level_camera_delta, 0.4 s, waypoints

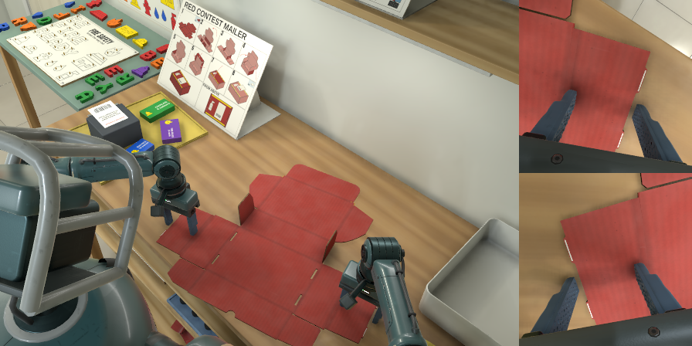R 221 982 600, -5 100 4, -86 -6 50, 66. L -198 982 842, 5 100 -4, -87 7 49, 67. Base. Camera 997, 0 69 72, 100 0 0

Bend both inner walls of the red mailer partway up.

R490493506500500501499 L510493495499500499499 B500500500
